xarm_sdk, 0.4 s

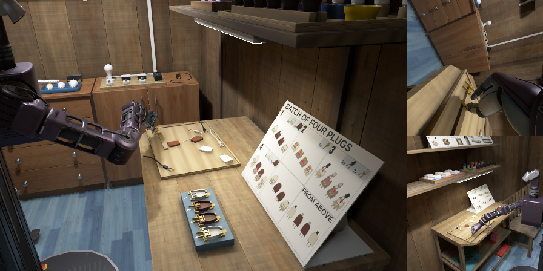R 510 190 46, 55 5 -83, 13 98 15, 2, tips 13 29 105, 13 50 105, 6 37 62, -8 34 55, -18 33 50. Base. Camera 270 -1044 587, 33 85 -42, 93 -37 -2
arm.set_servo_cartesian([509.6, 189.8, 46.3, 170.0, 32.3, 166.9])
arm.set_gripper_position(18)
arm.move_thumb(12.8, 29.1, 104.5)
arm.move_index(13.2, 50.3, 105.3)
arm.move_middle(5.7, 36.5, 62.0)
arm.move_ring(-8.5, 33.9, 55.2)
arm.move_little(-18.1, 32.9, 49.9)
base.move(0.0, 0.0, 0.0)

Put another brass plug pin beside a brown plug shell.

arm.set_servo_cartesian([508.7, 190.3, 30.6, 170.5, 32.0, 166.7])
arm.set_gripper_position(21)
arm.move_thumb(13.1, 28.8, 104.6)
arm.move_index(13.0, 50.0, 105.2)
arm.move_middle(5.7, 36.5, 61.5)
arm.move_little(-17.5, 33.0, 49.4)
base.move(-0.1, -0.1, 0.0)
